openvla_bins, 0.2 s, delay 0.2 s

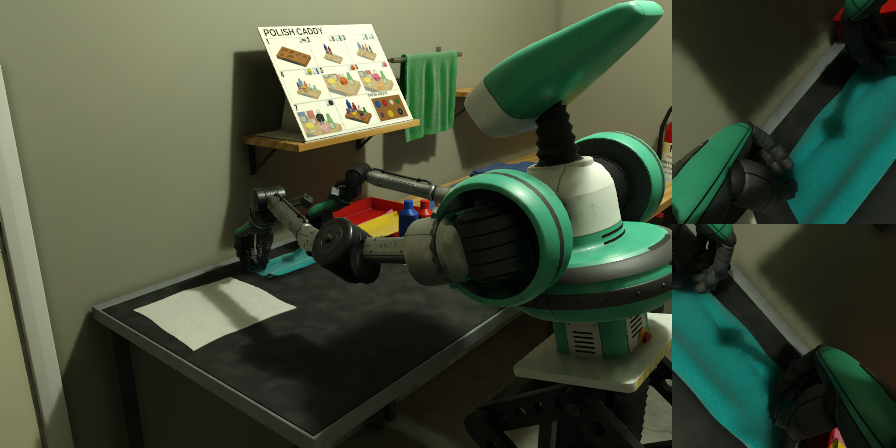R -41 51 1634, 1 95 32, -89 -14 44, 14, tips 15 32 124, 21 61 126, 4 61 125, -13 62 122, -28 64 110. L -183 95 1504, 1 94 33, 47 29 -83, 11, tips 15 -35 124, 21 -60 125, 4 -62 125, -13 -62 122, -28 -63 109. Base. Camera 1365, -3 -95 -30

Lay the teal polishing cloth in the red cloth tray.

128 129 128 128 128 128 37 128 128 128 128 128 128 128 128 128 128 128 128 128 128 128 128 129 128 128 128 128 38 128 128 128 128 128 128 128 128 128 128 128 128 128 128 128 128 128 128
